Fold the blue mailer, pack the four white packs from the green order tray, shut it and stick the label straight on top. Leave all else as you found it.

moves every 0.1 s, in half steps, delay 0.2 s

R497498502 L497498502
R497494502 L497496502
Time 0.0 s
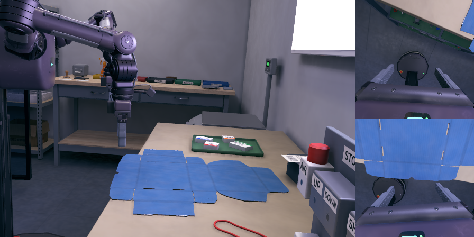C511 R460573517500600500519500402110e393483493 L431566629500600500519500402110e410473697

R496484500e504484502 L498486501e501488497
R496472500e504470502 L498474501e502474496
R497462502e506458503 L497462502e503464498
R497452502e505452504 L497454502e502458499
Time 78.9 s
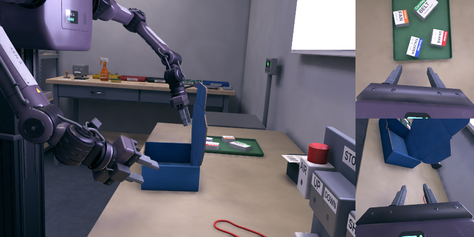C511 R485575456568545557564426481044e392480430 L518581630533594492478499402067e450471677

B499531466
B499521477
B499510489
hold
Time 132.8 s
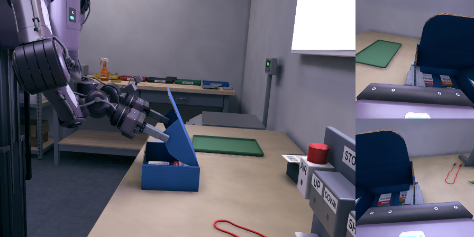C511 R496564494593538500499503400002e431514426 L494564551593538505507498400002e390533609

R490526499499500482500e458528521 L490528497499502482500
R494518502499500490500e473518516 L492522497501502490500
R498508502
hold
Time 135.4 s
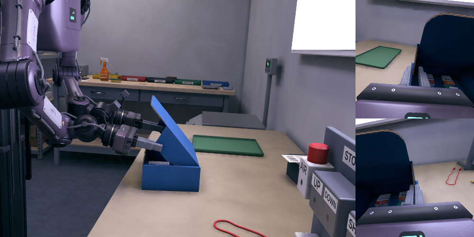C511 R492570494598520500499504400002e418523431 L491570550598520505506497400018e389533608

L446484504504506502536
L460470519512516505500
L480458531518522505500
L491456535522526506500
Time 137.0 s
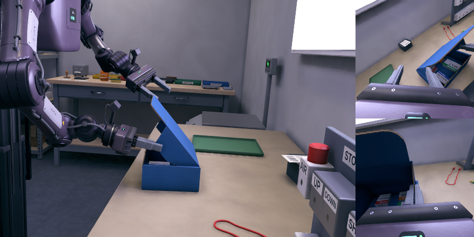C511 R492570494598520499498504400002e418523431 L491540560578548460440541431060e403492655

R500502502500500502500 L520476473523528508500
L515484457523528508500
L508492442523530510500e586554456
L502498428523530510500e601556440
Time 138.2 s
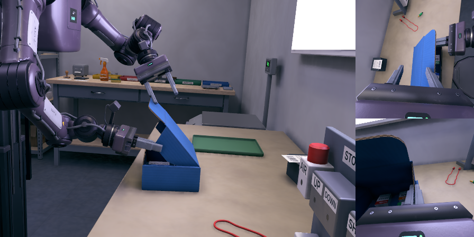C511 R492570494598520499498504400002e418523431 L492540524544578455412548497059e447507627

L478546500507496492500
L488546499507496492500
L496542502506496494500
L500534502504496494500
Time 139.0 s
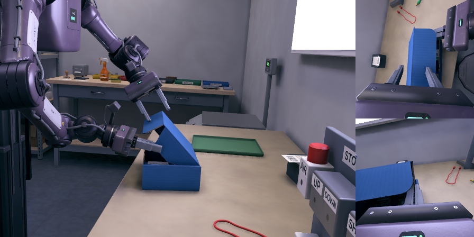C511 R492571494598521500499504400002e418523431 L488552524553577464417556497060e442511628

R500496502 L510478503
L506488502
hold
hold
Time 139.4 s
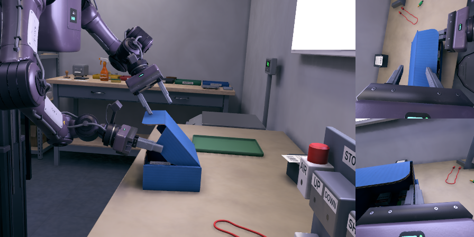C511 R493571494598522499498504400002e418523431 L489547524553577465417555497060e443514624

R498498502500500498516
R498498502
hold
hold
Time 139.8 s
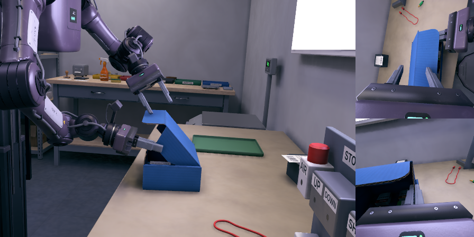C511 R493571494598522499498504400002e418523431 L489547524553577465417555497060e443514623

hold
hold
R494498500500500498506
R472494500e472502498
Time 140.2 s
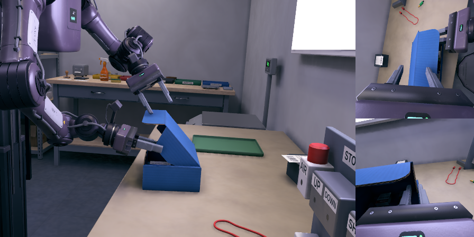C511 R493570494598521499498504400018e418523431 L489547524553577465417555497060e443514624

R448488500498498500476e442500492
R453488486492492505500e450482470
R478492470485486511500e474460446
R501496462479480514500e489442435
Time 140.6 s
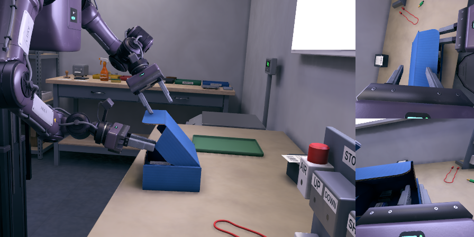C511 R485569494598522500500502400024e412523430 L489547524553577465417555497060e443513624

R511498459479478516500e497432434
R515500459479478516500e509426438 L498502498
R515500463477478516500 L496506500
R516500469477478516500 L494506500
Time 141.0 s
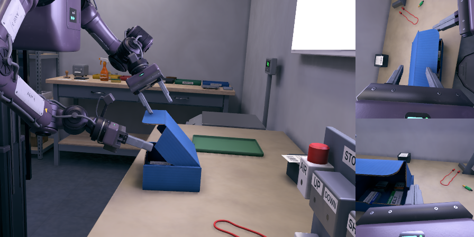C511 R486568485594534510515488402000e408511417 L489547524553577465417555497060e443513624

R520502475479478518500 L492506501
R528502480479478518500 L492506501
R535504487479476516500 L494506502
R542508497479476516500 L494506502
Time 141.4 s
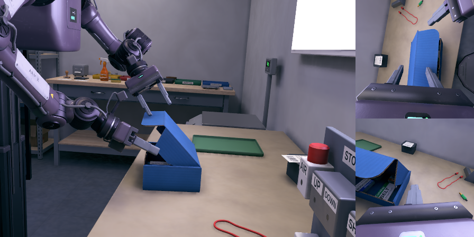C511 R491569478586548518534474409000e411496407 L488548524553577465417555497060e442513625

R548510504477478518500 L494506502
R551510510477478518500 L494506502
R553512512479478518500 L496506502
R553512514479478518500 L494508502
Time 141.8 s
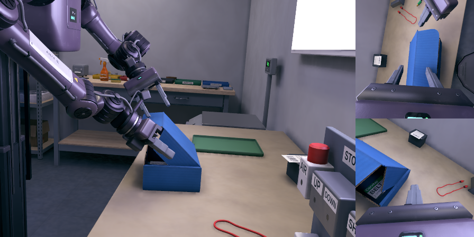C511 R501571478575562523552465422000e416488404 L488550524553577465417556497060e442513626

R551510512477478518500 L494508502
R551510512477478518500
R551510512477478518500
R549512516477478518500
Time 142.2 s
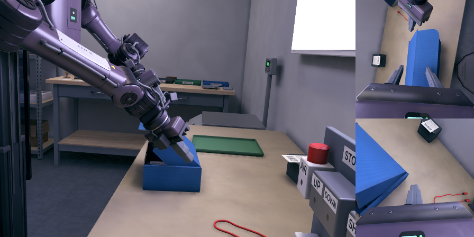C511 R514574480562575522569461439000e425491407 L487551524553577465417555497060e441512627

R543512519479478518500
R538510529479478516500
R531512540477478516500
R519518564479478518500e584516581
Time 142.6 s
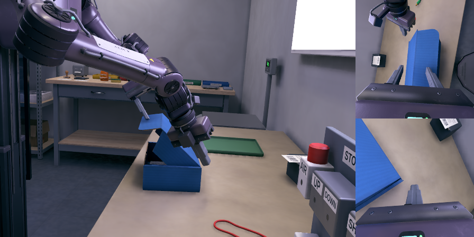C511 R525576483548586518583462458000e438497416 L487551524553577465417555497060e441512627

R509520587479480516500
R501520596481482515500
R492520600481484515500
R488520599481484515500
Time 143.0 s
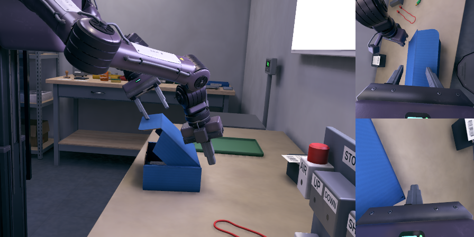C511 R530581499534593510592469479000e455501433 L487551524553577465417555497060e441513627

R483518595483484515500
R469512570489488517500e531490591
R453506542496496520500e516490555
R465502517499500514500
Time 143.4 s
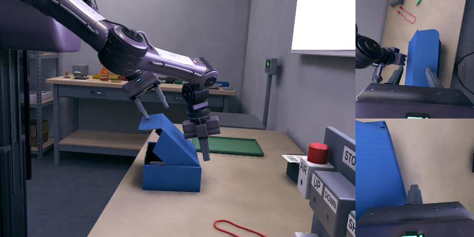C511 R527586520522598501597478494000e467503458 L487551524553577464417555497060e441513627

hold
L500500498500500498500
L502498498
L502498498
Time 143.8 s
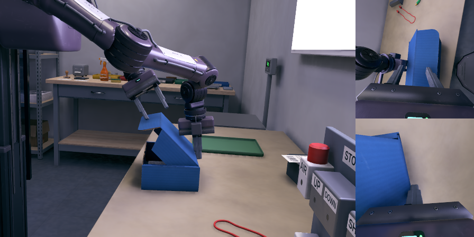C511 R522586524514599500599486495000e469502465 L486551524553577465417555497060e441512627

hold
L504504498500500496500
L508512499503498490500
L510518499505496486500
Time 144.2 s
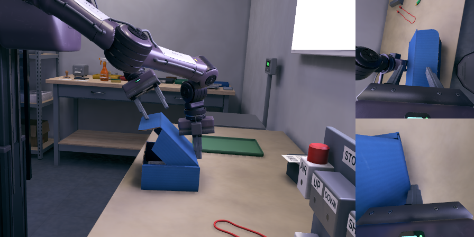C511 R522586524514599500599486495000e469502465 L486552524553577464417556497060e441512627

L510522499507494487500
L510524499509492489500
L512526501511492489500
L510532501512490495500
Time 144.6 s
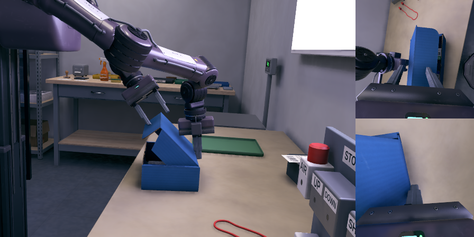C511 R522586524514599500599486495000e469502465 L488556524560574470422562497060e444507629

L508536501514488503500
L502540498513490511500
L498542500513490515500
L496542500515488515500
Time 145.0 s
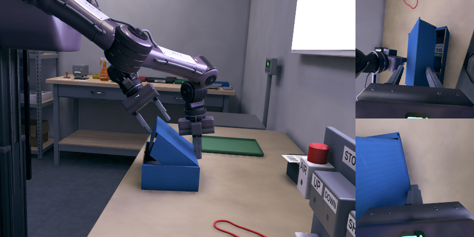C511 R522586524514599500599486495000e469502465 L489563524561577481422562498060e447509624

L494540500515488513500
L490536499515490511500
L486530499513492511497
L476516496509494515496
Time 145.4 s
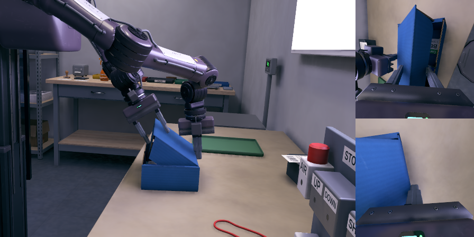C511 R522586524514599500599486495000e469502465 L488572525553585495415553497061e437523614

L466502497503498518508
L472508500498500520500
L484524501499500518503
L494534500501500514500
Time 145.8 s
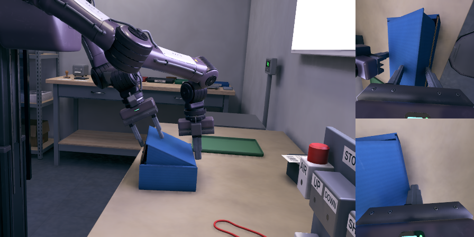C511 R521586524514599500599486495000e469502465 L483575524542591501409542497057e428530605

L498538500
R500498500 L500532500500500504500
L500528500
L498524500
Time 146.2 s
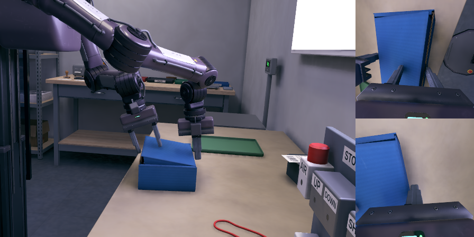C511 R521586524514599500599486495000e469502465 L482582524535594502406535497060e422533601

L496520500
L498512502
hold
hold
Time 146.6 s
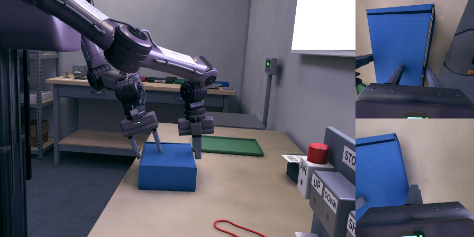C511 R521586524514599500599486495000e469502465 L482586524535594501406535497061e425532603

R501486490507502492500 L494476506500498500500
R502472478513504485500 L493448513500496498469
R501458464515506481500 L509438535502494494500
R499450458518508477500 L529446560503494492500
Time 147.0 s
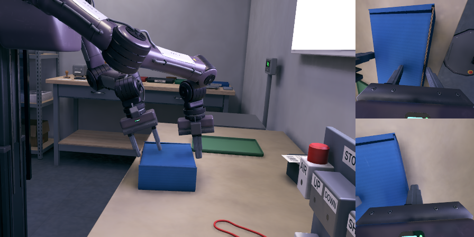C511 R522584522518598503598482493000e468502462 L482582525535594501407535496060e424532603

R496448454515508481500 L548466578503494492500
R494450451511504489500 L558484587503494492500
R490452447506502494500 L561488589503492492500
R487454441 L561488589502494494500
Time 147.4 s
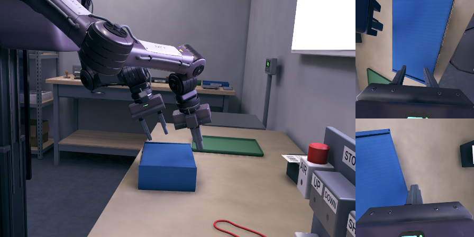C511 R522573512532594513594470485000e461502442 L490573539540592505409540493039e418533607

R483454438 L560488587502494494500
R481454438 L560488587503494492500
R481452438 L557484587503494492500
R483452438 L557478589503494492500
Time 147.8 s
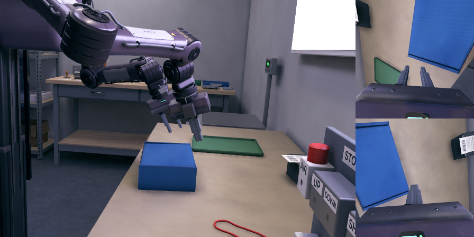C511 R519563499534593515594468484000e454497428 L504571559544590508411544489029e416531612

R485454441 L558472587503492490500
R484456443 L556468587503488486500
R484462451 L553462588505484482500
R487472465 L551456588508482481500
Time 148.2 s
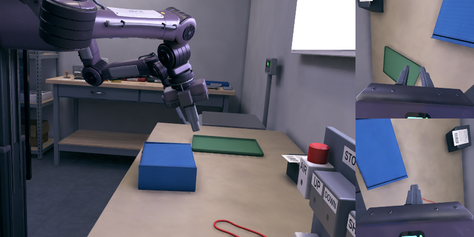C511 R515553485534593515594468484000e447490418 L517566578549586513415551485029e417529617

R493484481 L552450586508482481500
L550446584506482480500
L548444584506482478500
L548446584508482479500
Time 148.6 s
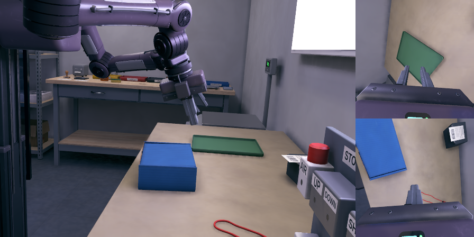C511 R513548479534593515594469484000e442485413 L529556598558577524426563477029e421522628

L550448584508482479500
L552450584506484480500
L554456582505486484500
L554462578505488486500
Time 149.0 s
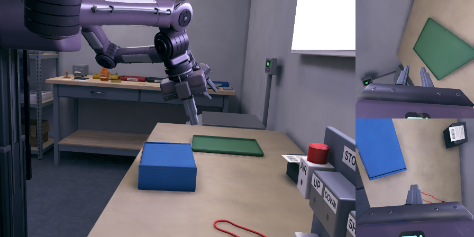C511 R514548479533593515594469484000e442485413 L541544617566566537441575471029e425512638

L549470566503492488500
L536478551503494492500
L518488527
L502494506500500498500
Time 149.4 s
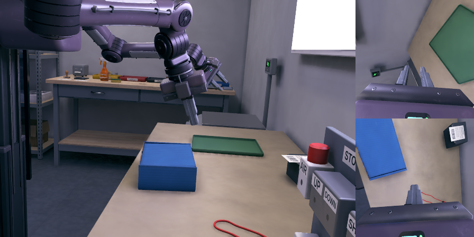C511 R514548479533593515594469484000e442485413 L553537633568559544451581469029e430506641

L496496498
hold
hold
hold
